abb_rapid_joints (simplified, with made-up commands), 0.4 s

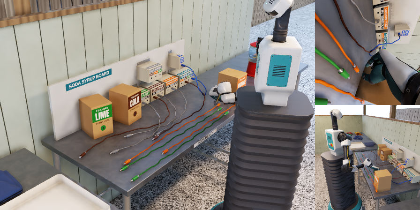R joints -27 24 108 -34 -75 38, 234 -485 55, -33 -58 -74, 86 -52 3, 11, tips 14 28 124, 15 65 125, 6 43 74, -10 40 66, -21 39 60. Torso joints 432. Base. Camera 280 1673 1053, 15 -88 -44, -99 -17 1
MoveAbsJ [-27.4,24.3,107.8,-34.4,-75.0,38.2], v10, fine, tool0;
g_MoveTo 11.1;
Set_thumb [14.5,28.3,124.2];
Set_index [15.3,65.5,125.4];
Set_middle [6.2,43.3,74.3];
Set_ring [-9.7,40.1,66.2];
Set_little [-21.0,39.0,59.6];
Set_torso [432.5];
Set_base [0.0,0.0,0.0];

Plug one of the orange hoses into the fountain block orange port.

MoveAbsJ [-26.8,23.2,105.4,-35.5,-73.0,38.5], v30, fine, tool0;
g_MoveTo 5.5;
Set_thumb [15.5,31.2,123.7];
Set_index [15.3,62.5,124.9];
Set_middle [6.1,43.4,74.2];
Set_ring [-9.7,40.3,66.0];
Set_little [-20.8,39.0,59.6];
Set_base [-0.1,-0.1,0.0];
